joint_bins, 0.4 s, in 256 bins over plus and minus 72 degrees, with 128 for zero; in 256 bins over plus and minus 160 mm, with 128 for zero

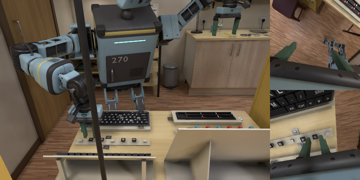R joints 118 45 -101 93 91 -80 65, 542 -263 892, 0 1 -100, -30 -95 -1, 26. L joints 51 127 -6 113 129 -96 15, 303 466 1183, 0 0 -100, 0 -100 0, 110. Torso joints 416. Base. Camera 1113 -234 1357, -86 23 -46, 27 96 -2

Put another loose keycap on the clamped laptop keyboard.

126 128 128 127 127 129 128 61 128 128 128 128 128 128 128 255 128 128 128 128
